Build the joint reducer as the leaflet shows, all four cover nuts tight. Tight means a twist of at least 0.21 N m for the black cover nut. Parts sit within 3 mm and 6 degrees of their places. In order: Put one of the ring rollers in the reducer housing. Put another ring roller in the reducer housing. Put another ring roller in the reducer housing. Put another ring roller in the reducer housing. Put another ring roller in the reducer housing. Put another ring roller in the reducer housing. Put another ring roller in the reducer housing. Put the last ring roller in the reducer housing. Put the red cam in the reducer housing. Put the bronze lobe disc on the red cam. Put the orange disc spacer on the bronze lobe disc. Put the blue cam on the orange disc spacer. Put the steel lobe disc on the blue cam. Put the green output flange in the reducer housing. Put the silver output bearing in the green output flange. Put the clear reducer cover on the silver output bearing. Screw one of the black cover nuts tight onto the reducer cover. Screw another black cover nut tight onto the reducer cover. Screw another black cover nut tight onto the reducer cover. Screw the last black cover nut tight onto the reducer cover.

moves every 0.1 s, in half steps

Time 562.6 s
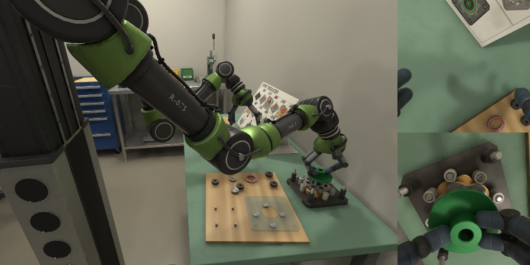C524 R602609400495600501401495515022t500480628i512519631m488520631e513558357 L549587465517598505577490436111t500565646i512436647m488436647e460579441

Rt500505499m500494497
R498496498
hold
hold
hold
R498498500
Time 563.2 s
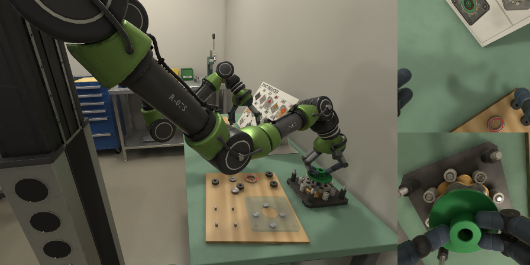C524 R602609400495600501401495515022t500480630i512519631m488519631e513558357 L549587465517598505577490436111t500565646i512436647m488436647e460579441

R496502502500498496500
R496506504
R494506502500498496500
R496506500
hold
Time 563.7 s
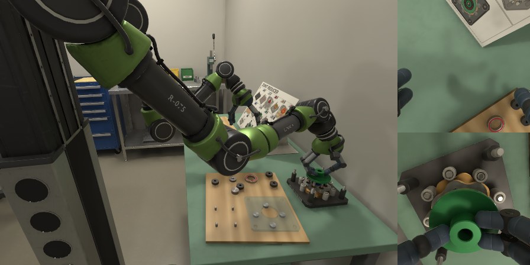C524 R601611401497600501401497514022t500480630i512519631m488519631e512559357 L549587465517598505577490436111t500565646i512436647m488436647e460579441

R498504498
R498504498
R498504498
R498506496
R498508496
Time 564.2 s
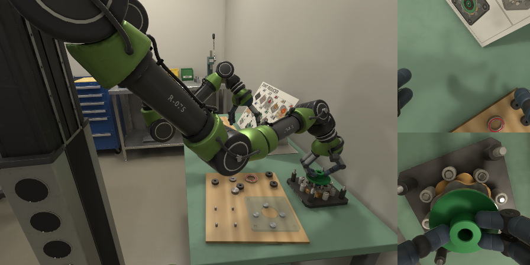C524 R601612401497600501401497514022t500480630i512519631m488519631e512559357 L549587465517598505577490436111t500565646i512436647m488436647e460579441

R498510494
R498508496
R500508496
R500506498
R500506498
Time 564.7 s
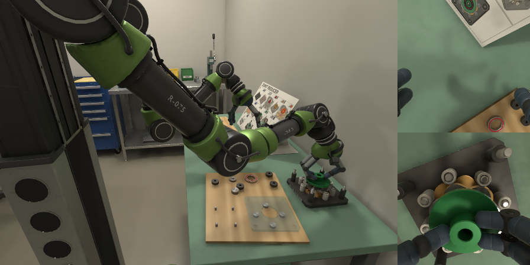C524 R602615401497600500401497514022t500480630i512519631m488519631e512559357 L549587465517598505577490436111t500565646i512436647m488436647e460579441

R498506498
R498506498
R498506498
R498506498
R498506498
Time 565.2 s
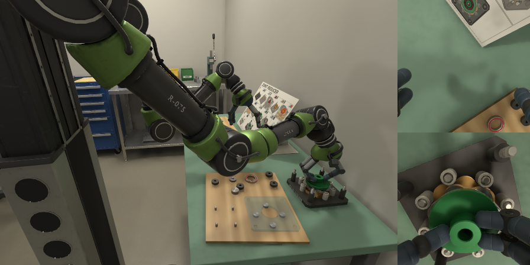C524 R602616401497600500401497514022t500480630i512519631m488519631e512559357 L549587465517598505577490436111t500565646i512436647m488436647e460579441

hold
hold
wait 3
R498498498t500505498i500495498m500495497
Rt500502499i500498499m500498499
Rt500499500i500501500m500501500
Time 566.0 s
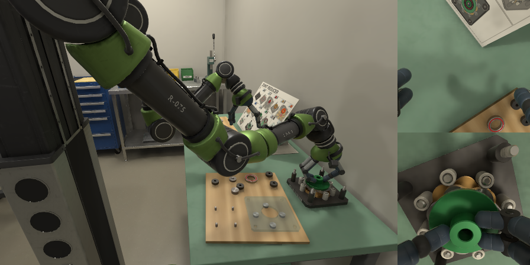C524 R602617401497600501401497514023t500480630i512519631m488520631e512559357 L549587465517598505577490436111t500565646i512436647m488436647e460579441

R498496498t500498500i500502500m500502500
Rt500497500i500504500m500503500
Rt500496500i500504500m500504500
Rt500489500i500511500m500511500
hold
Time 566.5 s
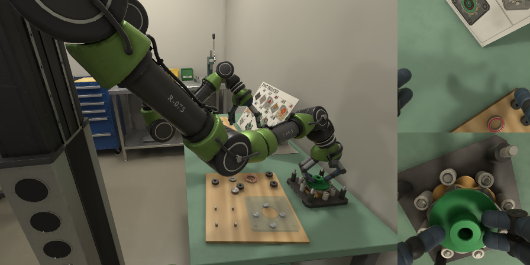C524 R601617401497600501401497514039t500471630i512527631m488528631e512559357 L549587465517598505577490436111t500565646i512436647m488436647e460579441

hold
hold
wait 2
R498494498
R498482498
R494468498
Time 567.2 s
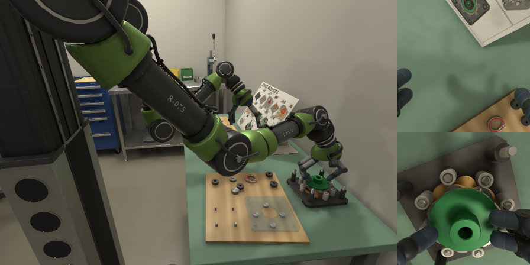C524 R601616401497600501401497514048t500467630i512532631m488532631e512559357 L549587465517598505577490436111t500565646i512436647m488436647e460579441

R466460506
R431458519500500498500
R392468532
R362484540
R347500545500500498500
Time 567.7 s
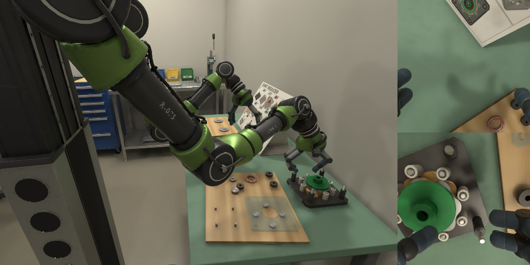C524 R587609406499600501401499514048t500467630i512532631m488532631e502566355 L549587465517598505577490436111t500565646i512436647m488436647e460579441

R341512545
R343528545
R349540543500500500500
R372544535
R402538527500500500500
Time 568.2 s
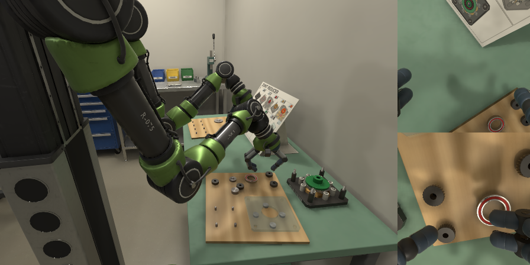C524 R555615415500600501401500514048t500467630i512532631m488532631e483574351 L549587466517598505577490436111t500565646i512436647m488436647e460579441

R441524516
hold
R490504501
R496500498
hold
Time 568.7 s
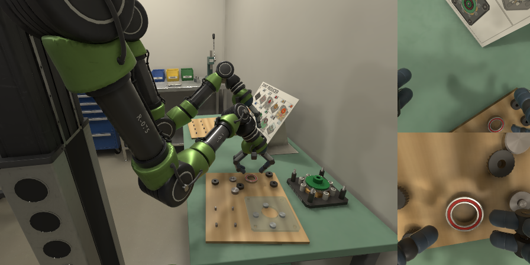C524 R548618418500600500401500514048t500467630i512532631m488532631e480575350 L549587466517598505577490436111t500565646i512436647m488436647e460579441

hold
R498514498500500496500
R498532498497500492500
R496540496
R498534498
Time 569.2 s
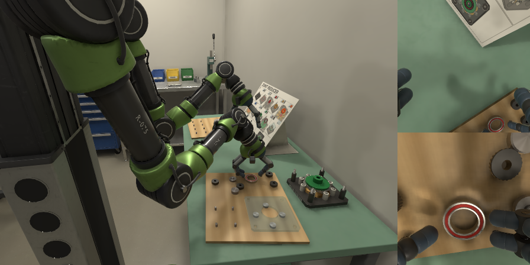C524 R548623417503600499401503514048t500467630i512532631m488532631e479575350 L549587465517598505577490436111t500565646i512436647m488436647e460579441

R498524498
R500516498
hold
hold
R498500498
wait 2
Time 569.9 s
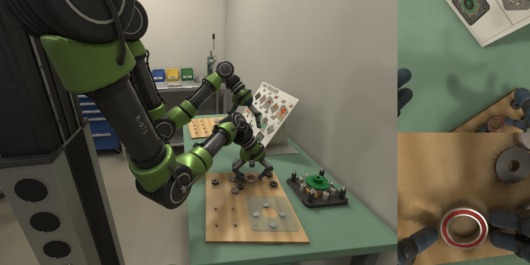C524 R548626417504600499401504514048t500467630i512532631m488532631e479576349 L549587466517598505577490436111t500565646i512436647m488436647e460579441

R498500498
R500502498502502500500
R500504498
R500506496
hold
R498504498
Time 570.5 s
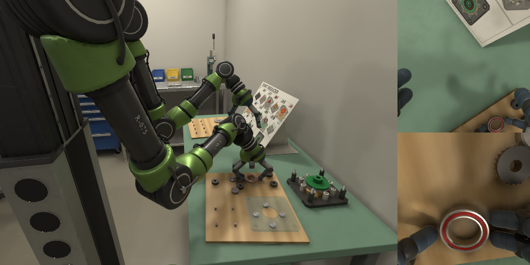C524 R548627417503600500401503515048t500467630i512532631m488532631e479576349 L549587465517598505577490436111t500565646i512436647m488436647e460579441

R498506498
hold
R500498498
Ri500501501
Rm500501501
Ri500501501
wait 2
R498502498
R498506498
hold
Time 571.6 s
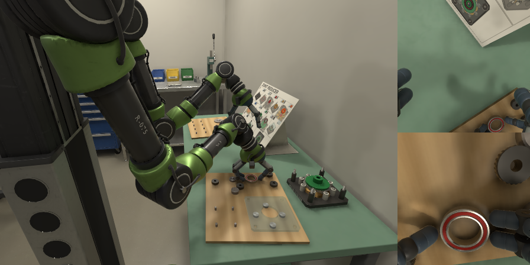C524 R548627417503600500401503515048t500467630i512532631m488532631e479576349 L549587465517598505577490436111t500565646i512436647m488436647e460579441

Ri500501501
Rm500500501
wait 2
Rt500505499i500495500m500495500
Rt500505500
Rt500505500m500495500
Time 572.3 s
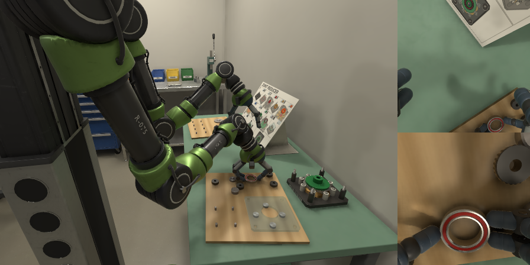C524 R548627418503600500401503515042t500470630i512529630m488529630e479576349 L549587465517598505577490436111t500565646i512436647m488436647e460579441

Rt500501500i500500501m500499500
Rt500503499i500499500m500498500
Rt500504498i500497499m500497499
hold
Rt500505498m500496499
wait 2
R500496498
R500490498
R500476498
R502460496
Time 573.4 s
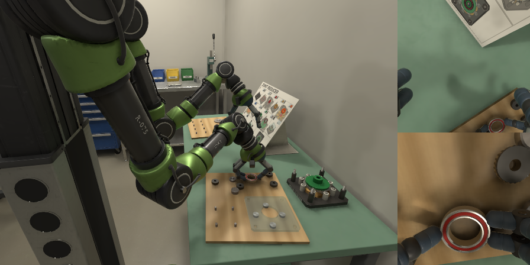C524 R548625417503600500401503515041t500471629i512529630m488529630e479576349 L549587466517598505577490436111t500565646i512436647m488436647e460579441

R517440491
R539428485
R574428475
R602438467
R627454457498500502500
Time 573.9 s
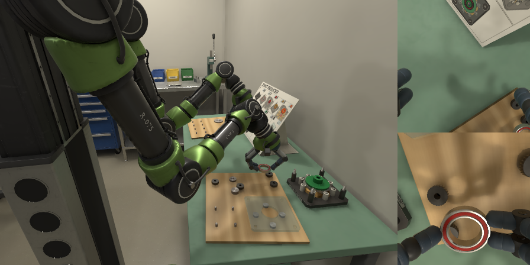C524 R561612413503600500401503515041t500471629i512529630m488529630e484574352 L549587466517598505577490436111t500565646i512436647m488436647e460579441

R641470454
R649482450
R649490450
R637496452
R619498460
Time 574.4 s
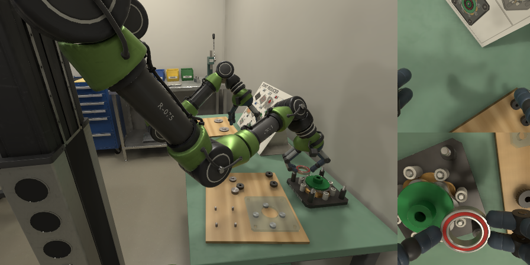C524 R592610404502600499401502515041t500471629i512529630m488529630e502565356 L549587465517598505577490436111t500565646i512436647m488436647e460579441

R586506470
R555512480502500500500
R527514488
R512510493
R502506496
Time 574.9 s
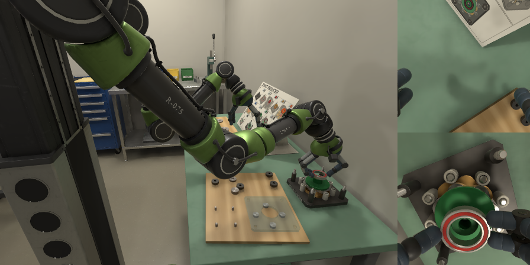C524 R601612400501600500401501515041t500471629i512529630m488529630e510560356 L549587465517598505577490436111t500565646i512436647m488436647e460579441

R498502498500500498500
hold
R498498498
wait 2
R498498498500500496500
R496498500499500488500
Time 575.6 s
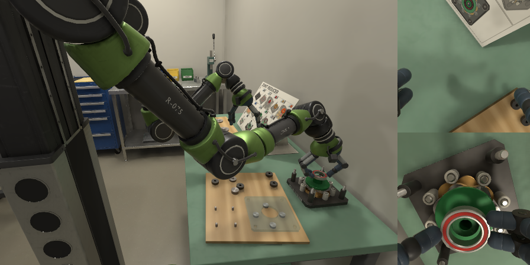C524 R602612400503600499401503515041t500471629i512529630m488529630e510561356 L549587465517598505577490436111t500565646i512436647m488436647e460579441

R496500500499500484500
R496502500499500486500
R496502500499500490500
R498504498
R498504498
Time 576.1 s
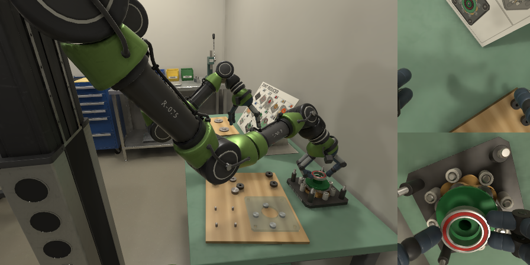C524 R601613401511599499402511515041t500471629i512529630m488529630e506563355 L549587465517598505577490436111t500565646i512436647m488436647e460579441

R500504498
R500504498500500502500
R500504498500500504500
R500502498500500504500
hold
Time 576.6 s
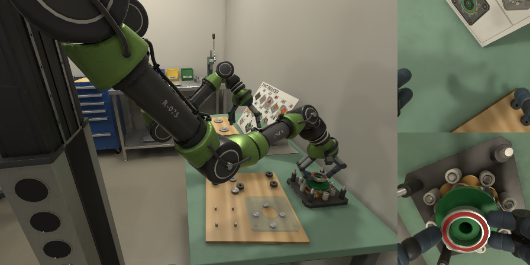C524 R602614401510600498402510515041t500471629i512529630m488529630e507563355 L549587465517598505577490436111t500565646i512436647m488436647e460579441

hold
hold
hold
hold
R498500498500500504500
R498504498503500508500
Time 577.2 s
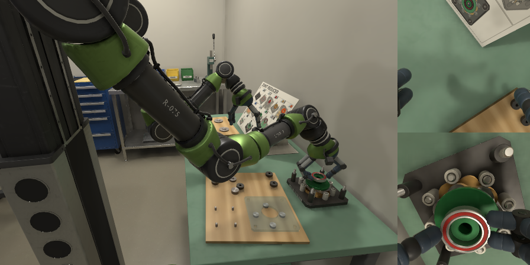C524 R602614401508600499401508515041t500471629i512529630m488529630e508562356 L549587465517598505577490436111t500565646i512436647m488436647e460579441

R498508498503500510500
R498510498503500510500
R498508498
R498506498
R498506498500500502500
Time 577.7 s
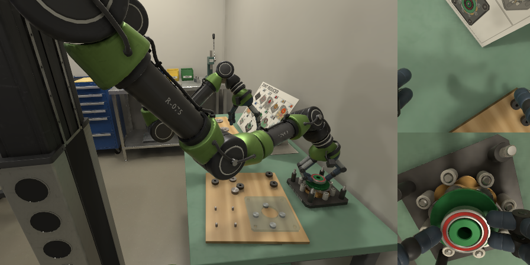C524 R601617401503600500401503515041t500471629i512529630m488529630e510561356 L549587465517598505577490436111t500565646i512436647m488436647e460579441

R498506498
R498506496
hold
hold
R498498498
hold
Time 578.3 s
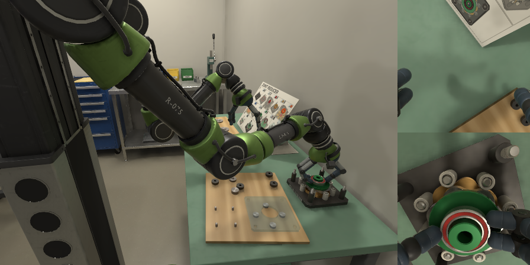C524 R601618401502600500401502515041t500471629i512529630m488529630e510561356 L549587465517598505577490436111t500565646i512436647m488436647e460579441

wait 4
Rt500503499m500497499
Rt500501500i500499500m500499500
Rt500499500i500501500m500501500
Rt500498500i500503501m500502501
Rt500498500m500502501
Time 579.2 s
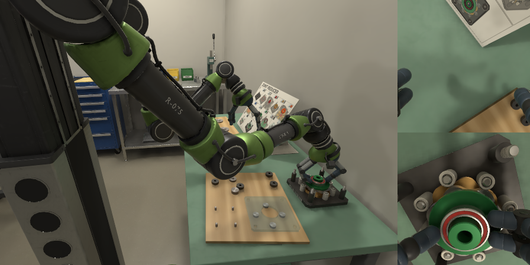C524 R601618401502600500401502515045t500469629i512531631m488531631e510561356 L549587465517598505577490436111t500565646i512436647m488436647e460579441

hold
Ri500501500m500501500
R498496498t500499501
R498490498
R498478498t500499500
R492466495
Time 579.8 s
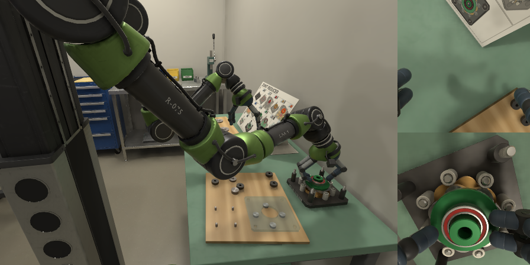C524 R601616401502600500401502515048t500467630i512532631m488532631e510561356 L549587465517598505577490436111t500565646i512436647m488436647e460579441

R469458480500498500500
R437456462500496500500
R400468441500492502500
R372482425500490502500
R358498416500490502500
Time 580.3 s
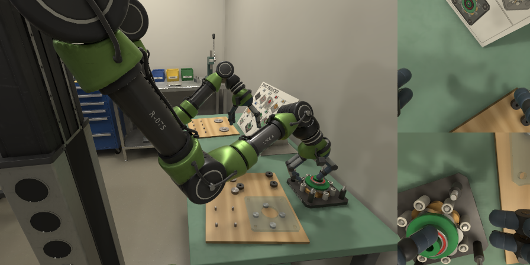C524 R585609391502600500401502511048t500467630i512532631m488532631e497570348 L549587465517598505577490436111t500565646i512436647m488436647e460579441

R354506412500490502500
R352516412500490504500
R358520416500490504500
R381520430498492504500
R410516448498494502500
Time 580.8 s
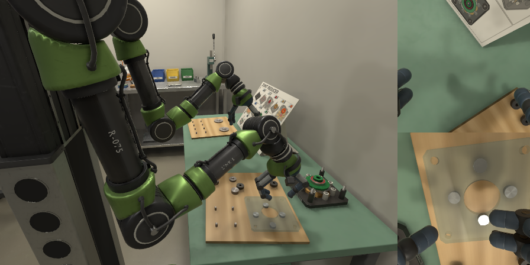C524 R556612375501600500400501504048t500467630i512532631m488532631e470580330 L549587465517598505577490436111t500565646i512436647m488436647e460579441

R448510470
R475506486
hold
hold
hold
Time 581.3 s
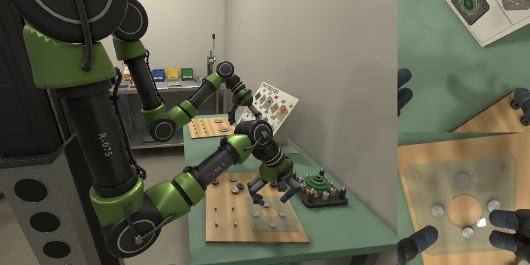C524 R552614372501600500400501503048t500467630i512532631m488532631e464581326 L549587465517598505577490436111t500565646i512436647m488436647e460579441

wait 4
R498500500
hold
hold
hold
Rt500496503i500504503m500504503
Rt500477510i500522510m500522510
Rt500454508i500548508m500548508
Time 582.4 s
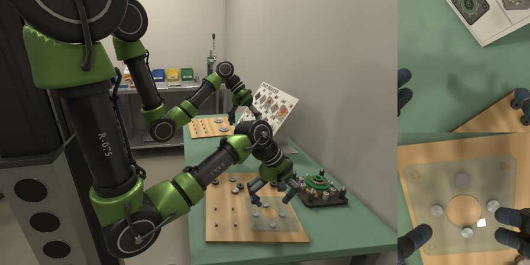C524 R552614372501600500400501503074t500453637i512545639m488545639e464581326 L549587465517598505577490436111t500565646i512436647m488436647e460579441

Rt500442496i500556498m500556498
Rt500453488i500545489m500545489
Rt500474488
Rt500490493i500513492m500513492
Ri500506496
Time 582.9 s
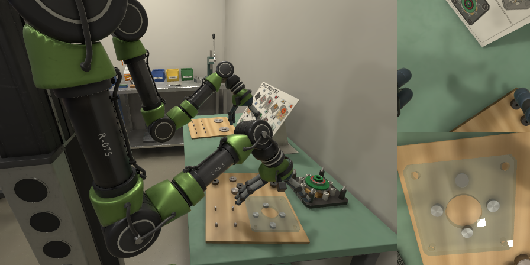C524 R552614372501600500400501503126t500399628i512601630m488600630e464581326 L549587465517598505577490436111t500565646i512436647m488436647e460579441

Rt500501500i500501499m500501499
R498508500t500510507i500487508m500487508
R498526502t500513509
R498538502502498502500t500512509i500487508m500488508
R498542502t500503502i500498501m500498501
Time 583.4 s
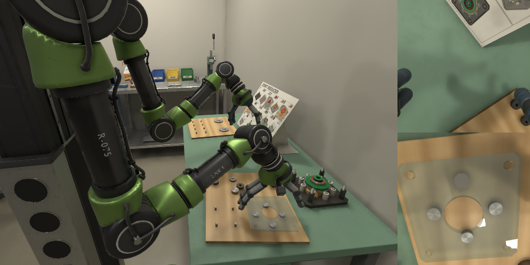C524 R552618373500600500400500503126t500412638i512588638m488588638e464581326 L549587465517598505577490436111t500565646i512436647m488436647e460579441

R498534500t500506503i500495503m500495503
R498524500500500500500t500502501i500501500m500499500
R498514498t500507504i500496502m500496503
Rt500510505i500494503m500493503
Rt500499500i500498501m500501500
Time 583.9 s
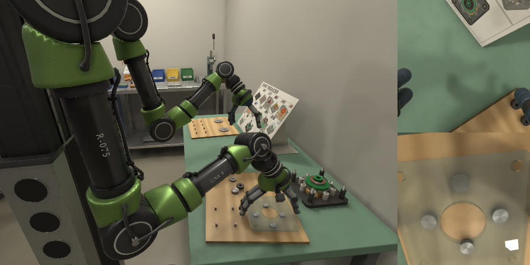C524 R552622373500600500400500502126t500421642i512584640m488582641e463581326 L549587465517598505577490436111t500565646i512436647m488436647e460579441

Rt500502501i500496502m500497501
R500498500t500496498i500500501m500501500
Rt500497498i500501500m500501500
Rt500501502i500499502m500499502
Rt500502502i500496503m500497503
Rt500504502i500495503m500495503
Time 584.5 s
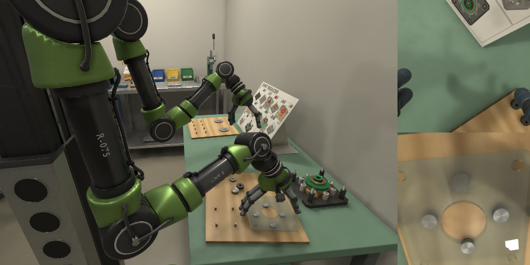C524 R552622373500600500400500503126t500418642i512582642m488583642e463581326 L549587465517598505577490436111t500565646i512436647m488436647e460579441

Rt500507504i500494504m500493504
Ri500494503m500493504
Rt500504502i500494503m500494503
Rt500501500i500493501m500493501
Rt500503501i500499500m500497501
Rt500509504i500496502m500495503
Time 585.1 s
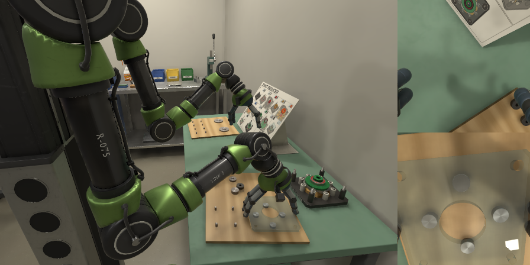C524 R552622373500600500400500503126t500422644i512574646m488574646e463581326 L549587465517598505577490436111t500565646i512436647m488436647e460579441

Rt500516506i500493503m500492504
Rt500517506i500489504m500488504
Rm500487504
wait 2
R498498498
R498494498
R498488498
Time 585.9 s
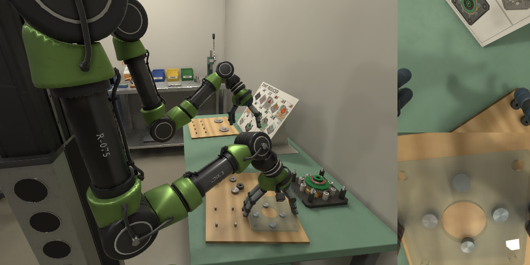C524 R552622373500600500400500502126t500425646i512575646m488575646e463581326 L549587465517598505577490436111t500565646i512436647m488436647e460579441

R500474500
R508458505
R523436514500498498500
R540424523
R567426539500494500500
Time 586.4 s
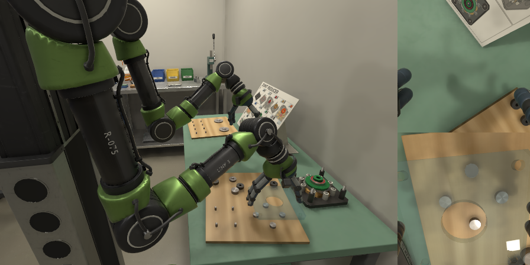C524 R556611375500600500400500502126t500425646i512575646m488575646e468580329 L549587465517598505577490436111t500565646i512436647m488436647e460579441

R590440554500492500500
R613462566500490500500
R625480571500490500500
R634490577500490498500
R634492577500490498500
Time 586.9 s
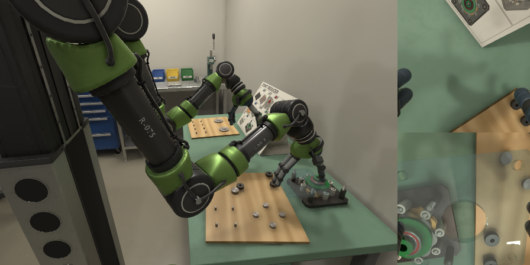C524 R581605390500600500400500495126t500425646i512575646m488575646e491574343 L549587465517598505577490436111t500565646i512436647m488436647e460579441

R625494571500490498500
R609496563502492498500
R579504547502494498500
R550512529
R523514514
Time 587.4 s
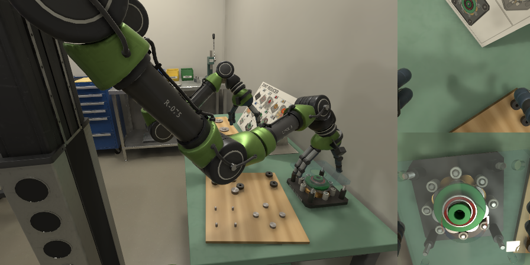C524 R600606401500600500401499490126t500425646i512575646m488575646e509562354 L549587466517598505577490436111t500565646i512436647m488436647e460579441

R508510503
R502504500
R500502498
hold
R498500498
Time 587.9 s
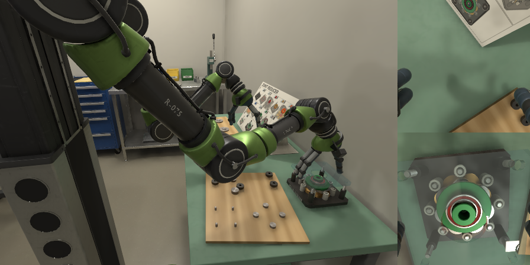C524 R601608401500600500401500490126t500425646i512575646m488575646e510561354 L549587465517598505577490436111t500565646i512436647m488436647e460579441

hold
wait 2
R498500498502498498500
R500502498
R500504496502498500500
R500504496502498500500
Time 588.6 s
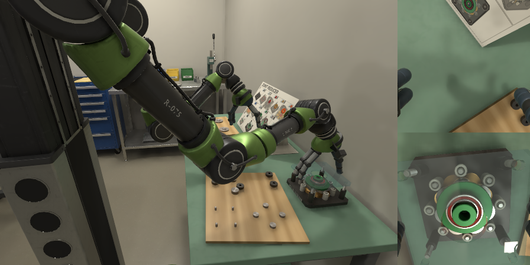C524 R601609401501600501401501489126t500425646i512575646m488575646e509562354 L549587465517598505577490436111t500565646i512436647m488436647e460579441

R498504498
R498504498
R498504498
R498504498
R498504498
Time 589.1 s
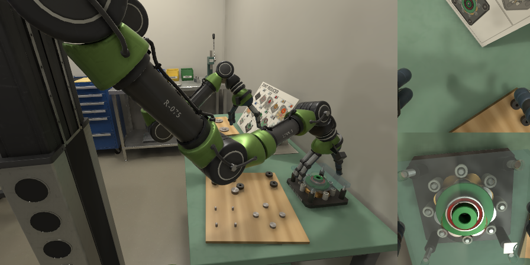C524 R601610401501600501401501488126t500425646i512575646m488575646e509562353 L549587465517598505577490436111t500565646i512436647m488436647e460579441

R498506498
R498510498
R498512498
R498512498
R498510498i500488504
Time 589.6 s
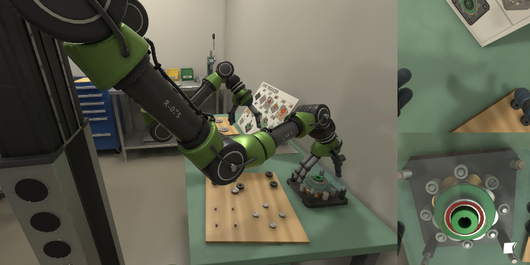C524 R601612401501600501401501488126t500425646i512575646m488575646e509562353 L549587465517598505577490436111t500565646i512436647m488436647e460579441

R498510498
R498512498
hold
R498504498
hold
